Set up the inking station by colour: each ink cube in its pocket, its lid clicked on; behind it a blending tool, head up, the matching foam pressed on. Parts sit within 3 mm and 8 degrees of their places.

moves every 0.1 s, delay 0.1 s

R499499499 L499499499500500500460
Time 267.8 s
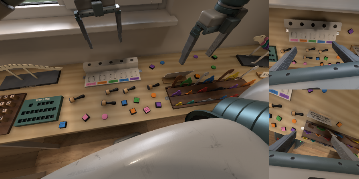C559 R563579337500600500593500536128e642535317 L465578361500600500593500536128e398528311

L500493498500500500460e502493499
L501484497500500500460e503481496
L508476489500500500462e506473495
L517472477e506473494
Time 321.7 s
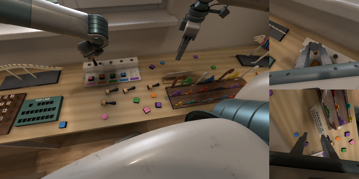C559 R557595361501600500465500406050e634532327 L438602370454575547572500569031e396516306

L509506515
hold
hold
L500500499
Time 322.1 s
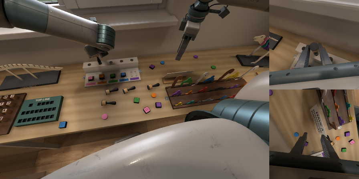C559 R557595361501600500465500406050e634532327 L441604376454570555577500564031e402518310

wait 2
L500503499
L500507499
L500511500
L500513499
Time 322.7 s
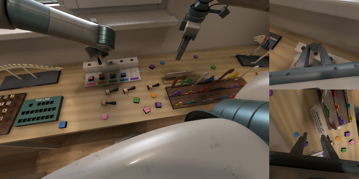C559 R557595361501600500465500406050e634532327 L442606376455570555577500564031e402519310

L499518499
L499523499
L499526499
L500526499
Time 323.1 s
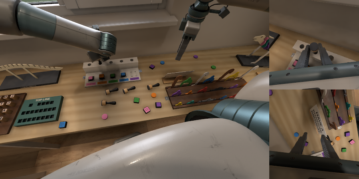C559 R557595361501600500465500406050e634532327 L442613376455570555577500564031e403523312

L500521499
L499516499
L499510499
L500506498
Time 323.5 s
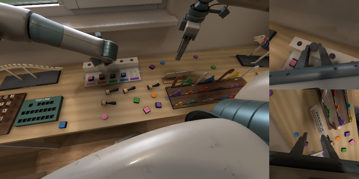C559 R557595361501600500465500406050e634532327 L442620376455570555577500564031e404528313

hold
L500500499
hold
hold
L499500499501500500519
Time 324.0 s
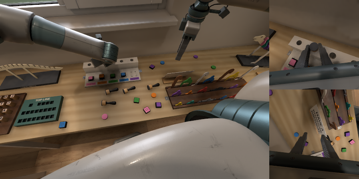C559 R557595361501600500465500406050e634532327 L442621376454570555577500564031e404530314

hold
hold
hold
L501494497500500499500
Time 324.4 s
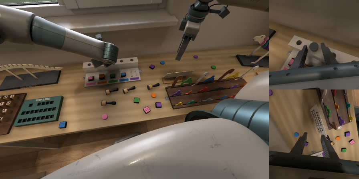C559 R557595361501600500465500406050e634532327 L442621376454570555577500564050e404530314

L504487493499500499500
L511480485497497497500
L521476473494492494500
L533477461490487490500
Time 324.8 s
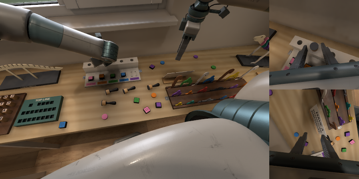C559 R557595361501600500465500406050e634532327 L443618374455571554577500564050e404527313

L543480450487483487500e521489504
L550486444486482485500
L554491440487481484500
L556497439487480483500
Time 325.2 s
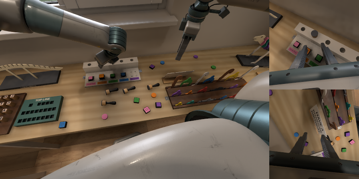C559 R557595361501600500465500406050e634532327 L456611360457582537565499576050e409523314

L557502439488480482500
L557510440489480482500
L556519442490480481500
L554530445491480480500
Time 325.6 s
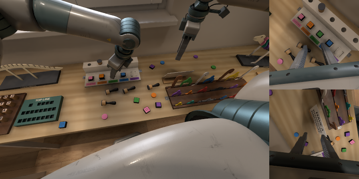C559 R557595361501600500465500406050e634532327 L475611341469593517546499589050e414526317

L552538448492480479500e504541508
L547541454494481480500e501545506
Re500499500 L540539461495484482500e500544505
L530532471497488487500
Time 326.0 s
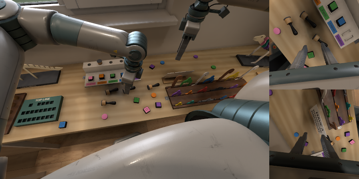C559 R557595361501600500465500406050e634532327 L492622324489599504524499597050e417538319

L520523480498493492500
L512515487
hold
hold
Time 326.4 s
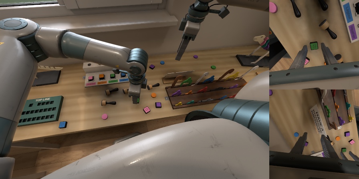C559 R557595361501600500465500406050e634532327 L501632316500600500513500599050e418549320

hold
hold
L500505500
L500511501500499499500
L500515501
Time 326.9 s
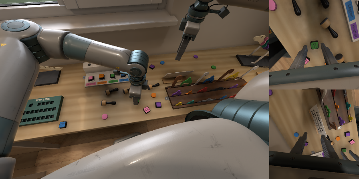C559 R557595361501600500465500406050e634532327 L502633316500600500513500599050e418550321

L499514500
L499510499500500500500
L500506499
L500503499
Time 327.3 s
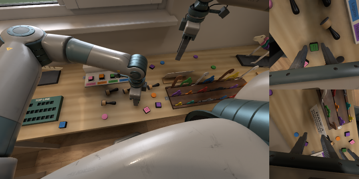C559 R557595361501600500465500406050e634532327 L502638316501600500512500599050e418553320

hold
hold
hold
L499499499500500500473
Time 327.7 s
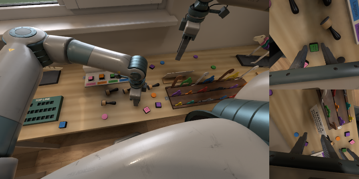C559 R557595361501600500465500406050e634532327 L502639316501600500513500599050e418554321

hold
hold
hold
L500498499
L499490500
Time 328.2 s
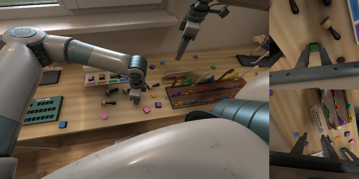C559 R557595361501600500465500406050e634532327 L502639316501600500513500599031e418554320

L497480502500499500500
L488470512500497500500
L478464523500494500500
L465465537500492500500
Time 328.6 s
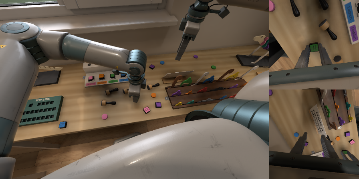C559 R557595361500600500465500406050e634532327 L500632318501600500511500599031e417551320

L457468546500490500500
L451478552500489500500
L448488555500489501500
L447500557501489501500
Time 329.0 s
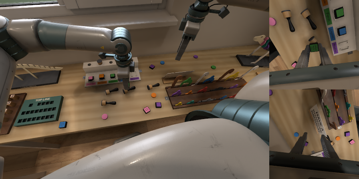C559 R557595361501600500465500406050e634532327 L486623334501600499499501600031e405544316

L448508556501490501500e476506490
L453513550501491501500e481509492
L461515541501492500500e488510495
L472513529
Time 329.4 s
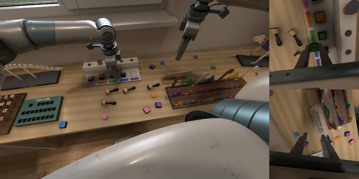C559 R557595361501600500465500406050e634532327 L469626352500600499488501599031e395546312

L481509519
L490504509
L495501503
hold
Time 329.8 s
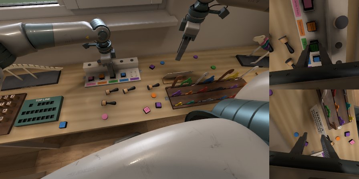C559 R557595361501600500465500406050e634532327 L463629358501600500485500599031e393548311

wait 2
L500504499
L500509500
L500511500
L499510500
